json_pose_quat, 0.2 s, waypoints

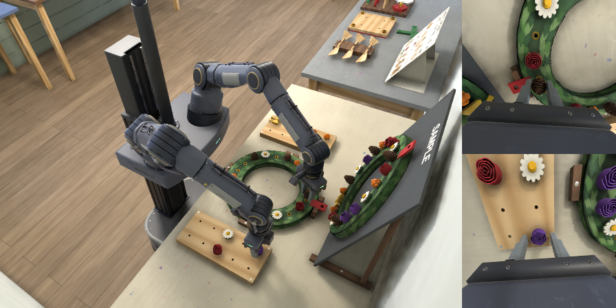R 563 -278 54, 0 0 -100, -1 100 0, 47. L 616 -2 63, -1 0 -100, -89 45 1, 30. Base. Camera 825 -769 1105, -39 56 -73, 85 53 -5
{"right": {"position": [0.563, -0.278, 0.054], "rotation": [0.000, -0.004, 1.000, 0.002], "gripper": 0.047}, "left": {"position": [0.616, -0.002, 0.063], "rotation": [0.003, 0.523, -0.852, -0.004], "gripper": 0.030}, "base": [0.000, 0.000, 0.000]}

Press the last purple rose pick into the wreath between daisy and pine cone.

{"right": {"position": [0.562, -0.278, 0.044], "rotation": [0.000, -0.002, 1.000, 0.003]}, "left": {"position": [0.615, -0.002, 0.048], "rotation": [0.002, 0.523, -0.852, -0.002], "gripper": 0.019}}
